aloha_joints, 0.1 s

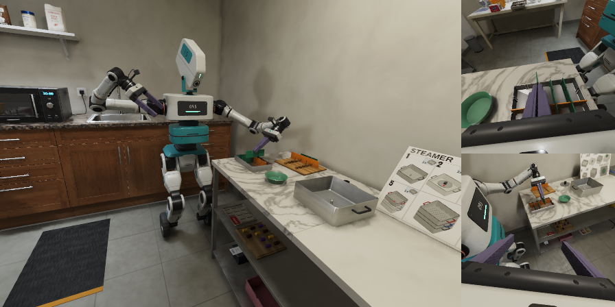R joints 73 95 -35 119 -36 83 -21, 314 -248 320, 19 73 -66, 89 -41 -20, 128. L joints 50 45 -22 68 -78 104 -76, 519 279 102, -1 -77 -63, -100 1 0, 2. Torso joints 284. Base. Camera 1523 -412 466, -84 44 -31, 45 89 5
[0.880, 0.792, -0.391, 1.180, -1.368, 1.808, -1.328, 0.01, 1.268, 1.653, -0.609, 2.082, -0.633, 1.457, -0.368, 1.00, 0.284, 0.000, 0.000, 0.000]

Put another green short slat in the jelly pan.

[0.863, 0.787, -0.396, 1.170, -1.376, 1.792, -1.351, 0.00, 1.268, 1.653, -0.609, 2.082, -0.632, 1.457, -0.369, 1.00, 0.284, 0.000, 0.000, 0.000]
